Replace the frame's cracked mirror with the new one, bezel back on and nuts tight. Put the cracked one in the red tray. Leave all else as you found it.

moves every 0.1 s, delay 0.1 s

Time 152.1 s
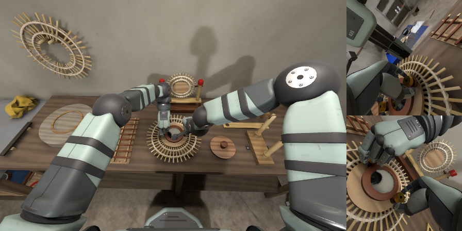C550 R516641342501600500485500599018t512518604i513559605m505537553r492535547e562541300 L488641344500600500496500600021t513483604i513437605m505463557r491465551e462566307 E500550

R500499499499457500500m500500505r500499505 L500499498500456501500m500501504
R499499499500449501500m500500504r500499505 L500499498500449501500m500500502
R499499499500445501500m500499503 L500498498500446500500m500500501r500500501
R499499499500443501500m500499502 L499498498500444500500m500500501e447483493
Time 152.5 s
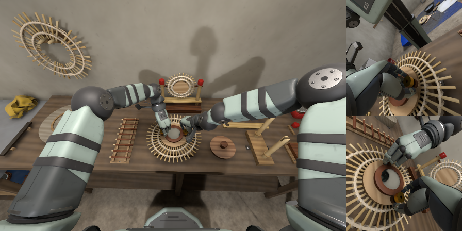C550 R516641342501600499436501576019t513518604i513561605m505537560r492534554e574542298 L488642344499600500444499583020t513483605i513438605m505463561r491467555e450559307 E500550

R499499499500442500500m500500501 L499498499500443500500
R499499498500442500500m500500501 L498499500501444501500
R499499498500443500500 L499499500501444501500
R500500498500443500500 L500499500500444500500e471496489
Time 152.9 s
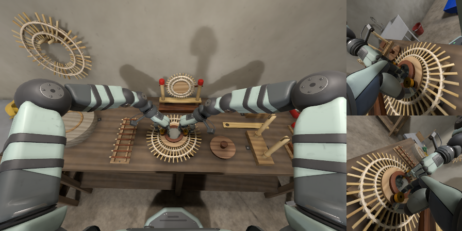C550 R516641342500600500400501493019t513518604i513561605m505537562r492534555e570548302 L488641344499600500400499505020t513483605i513438605m505463562r491467555e425551302 E500550

R501500498500442500500 L501499500501443500500
R501499498499443500500 L500499500501443501500
R501499497499444500500 L500499500501444501500
R501499497500447500500 L501499500501447500500e525498508
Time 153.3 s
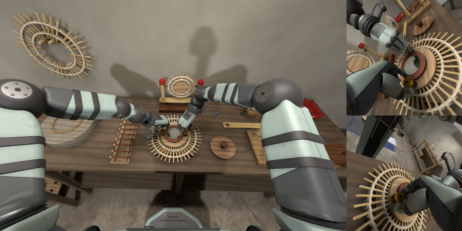C550 R516641342500600500438500421019t513518604i513561605m505537562r492534555e553558307 L488641344499600499429499429020t513483605i513438605m505463562r491467555e424548300 E500550

R501499498500451499500 L501499500501451500500
R501499499500467499500 L501499500501467500500
R501499498500486500500 L501499500501485500500
R501499498
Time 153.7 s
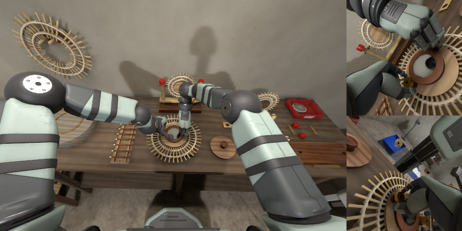C550 R516641342500600500491500400019t513518604i513561605m505537562r492534555e542563307 L488641344500600500477500403020t513483605i513438605m505463562r491467555e433547302 E500550

hold
hold
hold
hold
R501500498 L500500498
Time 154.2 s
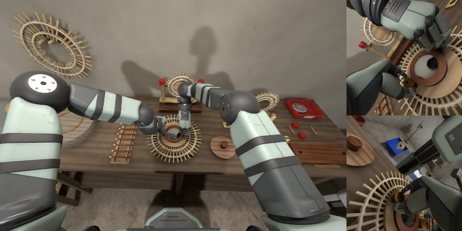C550 R516641342500600500493500400019t513518604i513561605m505537562r492534555e542564307 L488641344500600500481501402020t513483605i513438605m505463562r491467555e435547303 E500550

hold
R501499498
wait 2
R500499497 L499499499
R500499496t500502500 L498499500t500497500i500501500
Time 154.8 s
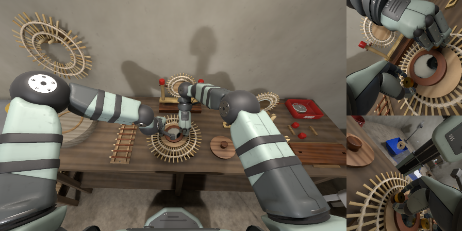C550 R516641342500600500493500400019t513518604i513561605m505537562r492534555e542563307 L488641344500600500481500402020t513483605i513438605m505463562r491467555e435547303 E500550

Rt500505500i500496500 Lt500494500i500505500
hold
Rt500505500 Lt500495500i500505500
Rt500499500i500496500 Lt500499499
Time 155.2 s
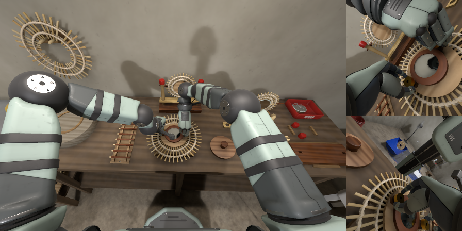C550 R516641341500600500493500400014t513520605i513558605m505537562r492534555e542563307 L487641344500600500481500402014t513479605i513441605m505463562r491467555e434547303 E500550

R500500498t500501500i500500501 L500500499t500495498i500503499
Rt500505499i500497500m500500499r500500499 Lt501490497i501507498m500500498r500500498
Rt501510498i501493498m500500497r500500498 Lt501486497i501510497m500500497
Rt501514496i501489496r500500497 Lt501489498i501508498r500500497
